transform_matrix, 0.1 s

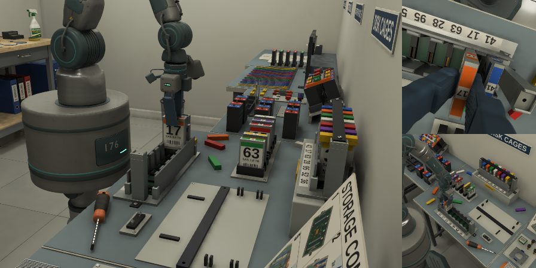R 367 53 983, 0 0 -100, -27 96 0, 14. Base. Camera 1017 -831 1343, -50 79 -34, 84 54 2
matrix: -0.962 -0.272 -0.005 0.367 -0.272 0.962 0.003 0.053 0.004 0.004 -1.000 0.983; gripper: 0.014
base: 0.000 0.000 0.000

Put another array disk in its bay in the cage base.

matrix: -0.962 -0.272 -0.003 0.367 -0.272 0.962 0.003 0.053 0.002 0.003 -1.000 0.968; gripper: 0.000
